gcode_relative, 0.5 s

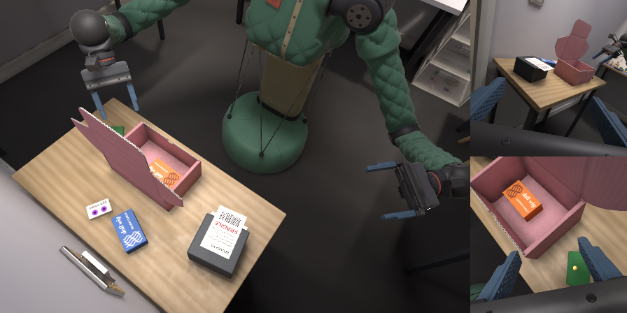R 787 -144 144, 32 52 -79, 85 -52 0, 76. L 596 533 167, 69 -72 -7, -72 -69 11, 110. Base. Camera 1054 367 788, -45 -23 -86, -57 82 8

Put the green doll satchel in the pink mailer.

T1 G91 G1 X13.4 Y-45.5 Z-78.7 A0.4 B-0.2 C-15.9 S75.6
T2 G91 G1 X0.1 Y0.0 Z-0.1
